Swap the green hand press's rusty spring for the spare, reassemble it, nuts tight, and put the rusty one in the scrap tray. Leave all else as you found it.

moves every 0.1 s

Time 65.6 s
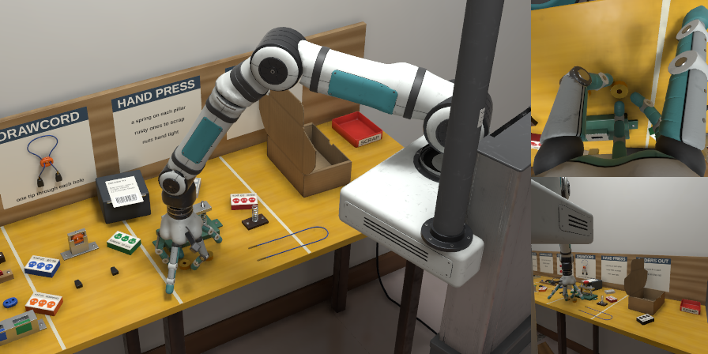C536 R455833627500600500414500551040t500470646i608465633m516522646r484522646l396466636e512687609

R496469505500503500500t500494500i504499496m504506500r496506500l492497493
R491462511500505500500t500497500l496499496
R486460521500507500500t500501500l497499497
R485462529500508500500i502499498
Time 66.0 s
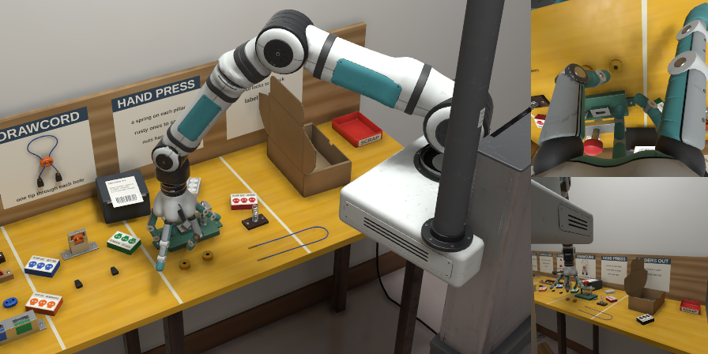C536 R451818632500600500418500557052t500465647i609465633m520527646r480527646l391464633e515678610

R490466536500508500500
R498469540500508500500
R508475539500507500500i504499496
R516482536500507500500
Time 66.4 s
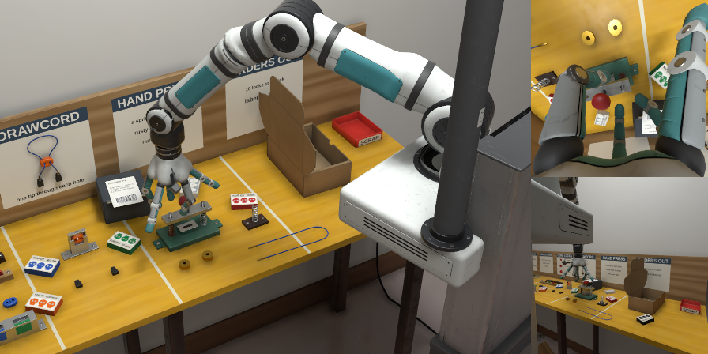C536 R449805648500600500425500566052t500466647i608465633m520528646r480527646l389464631e519674617

R519496527500506500500
R517508517500504500500t500502500m500499500r501499500
R510515508500502500500t500505500m497496500r503496500
R504515502t500508500m495493500r505493500
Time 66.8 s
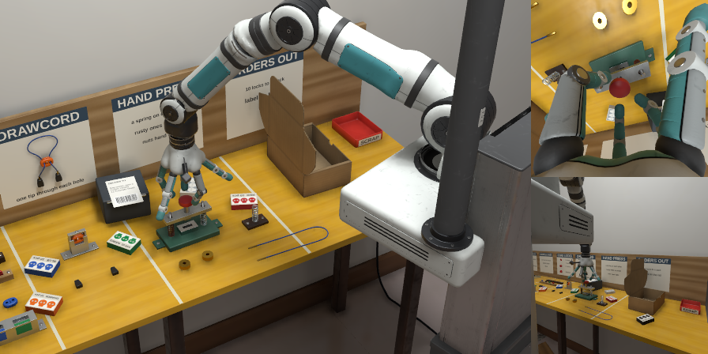C536 R455807657500600500429500571049t500468647i608465633m519527646r481526646l389464631e521674622

R502510500t500510500m494491500r506491500
Rt500502500m499499500r501499500l499500499
R501499500t500506498i503499497m497496498r503496498l500501500
Rt500510495i499500500m495493496r505493496l503501503
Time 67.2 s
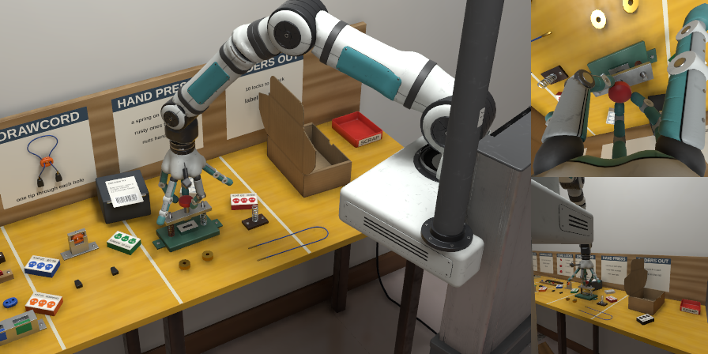C536 R455810657500600500429500571036t500475646i608465633m516522646r485521646l390464632e521676622

Rt500515493i497501503m492489494r508489494l505502504
Rt500513494i495501504l506502505
R501497500i496501503r507491495l506502505
R502489500i496501503l506502505
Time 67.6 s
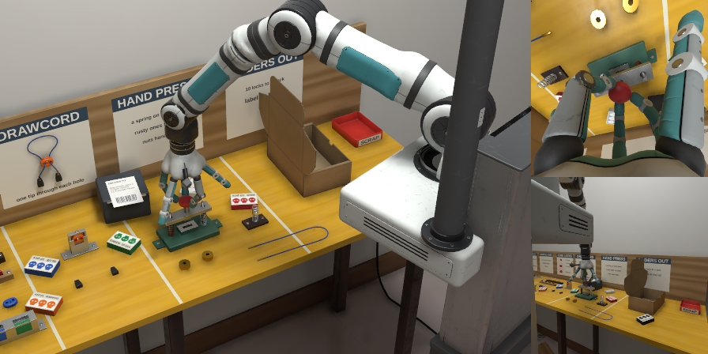C536 R455810657500600500429500571032t500477646i603466637m515520646r486520646l396466637e521676622

R502478500l504501503
R501465500500501500500
R502456500500502500500
R508452498500504500500
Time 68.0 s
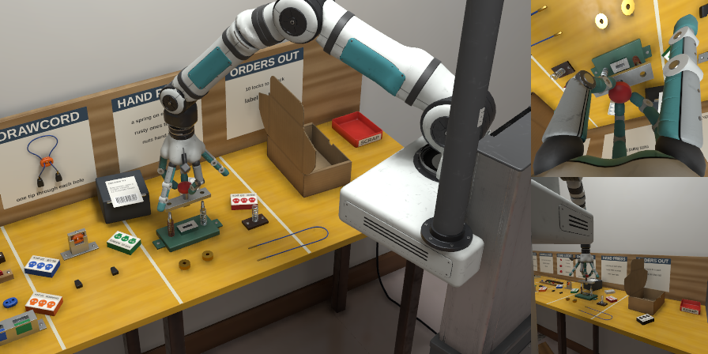C536 R455797657500600500430500572032t500477646i601467639m515520646r486520646l399467640e524667621

R516457495500507500500
R528480490500508500500i499501501l501500500
R539506487500508500500
R541524486500509499500
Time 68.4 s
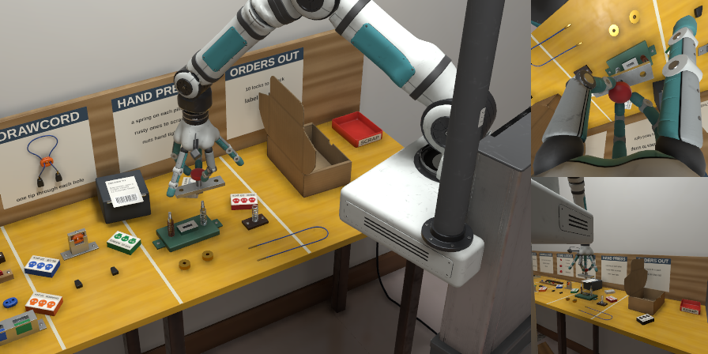C536 R466788653500600500439499579032t500477646i600468640m515520646r486520646l401468640e531654618

R537532487500509499500l504501502
R533536488499508500500l506502503
R530538490500508500500
R523537493500508500500l505502503
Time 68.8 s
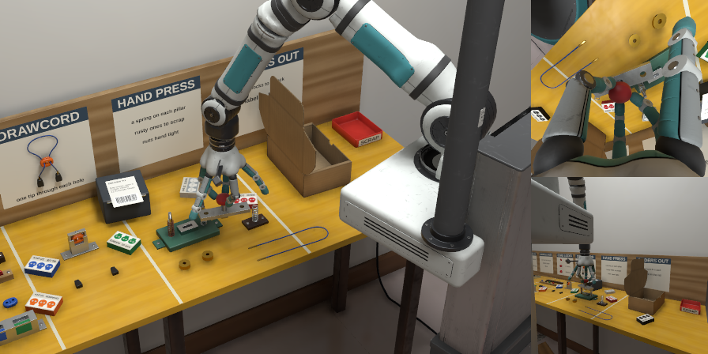C536 R480804648500600500450500586032t500477646i600468640m515520646r486520646l406469643e530656620

R516535495500507500500l505502503
R510531497500505500500
R505526498500504500500
R503518499
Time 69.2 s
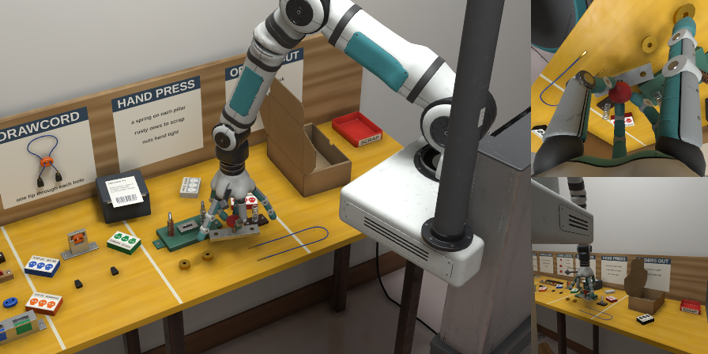C536 R485818646501600500457500590032t500477646i600468640m515520646r486520646l410471645e526665623

R502512500t500509496m494493497r505493497
R501506501t500503499m498498499r502498499
R501502500t500499500m501500500r500501500l499500500
hold
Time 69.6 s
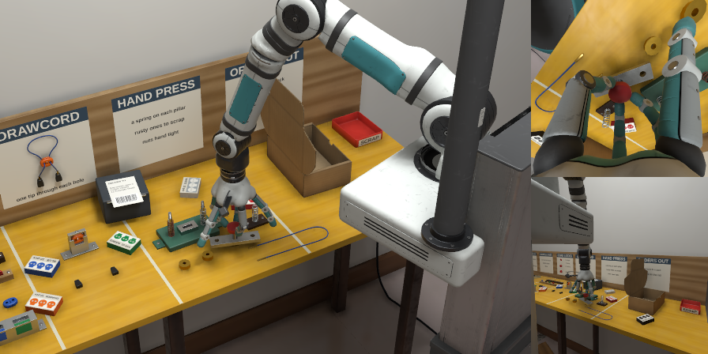C536 R485822646500600500458500591034t500476646i600468640m515521646r485521646l410471645e525668623

Rm500501500r500501500
Rt500499500m500501500r499501500
Rt500497500m502503500r498502500l501500500
Rt500495499m503503499r497503499
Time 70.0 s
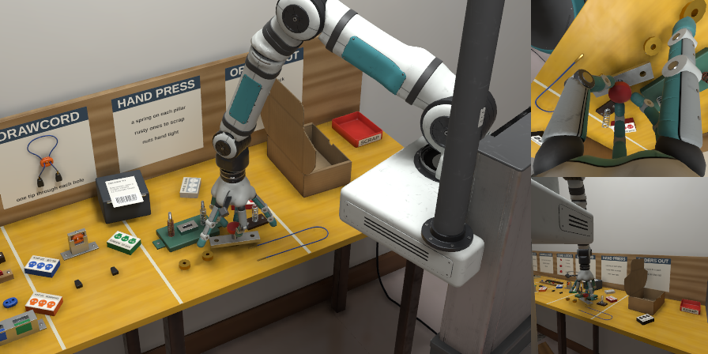C536 R485822646500600500458500591037t500474646i600468640m516522646r484522646l410471645e525668623

Rt500496500i503499498m502503500r498503500l495498497
Rt500497500i506498495l488496493
R502497500t500497501i508497493m501502501r498502501l484495489
R502489500t500496501m502503501r498503501l484495489
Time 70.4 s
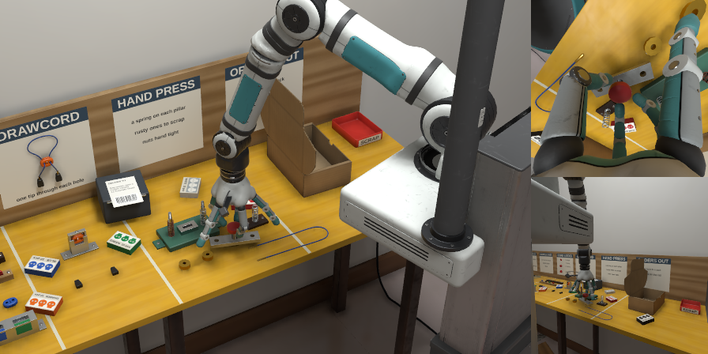C536 R485822646500600500458500591045t500470646i602467638m518525646r482525646l401468640e525668623

R498480501i507498495l489496491
R485476502500499501500t500498500i505498496l492497494
R470478504500498500500t500502500i509497492m499498500r501498500l497499497
R458483505500497500500t500506500m496495500r503495500
